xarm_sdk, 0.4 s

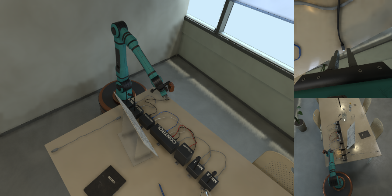R 401 389 792, -7 49 -87, -99 -14 0, 24. Base. Camera 1540 55 1929, -70 10 -71, 7 100 7
arm.set_servo_cartesian([400.8, 388.6, 792.1, -179.8, 29.7, -81.9])
arm.set_gripper_position(186)
base.move(0.0, 0.0, 0.0)

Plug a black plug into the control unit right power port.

arm.set_servo_cartesian([398.1, 395.8, 766.5, -180.0, 30.2, -83.5])
base.move(-0.1, 0.0, 0.0)
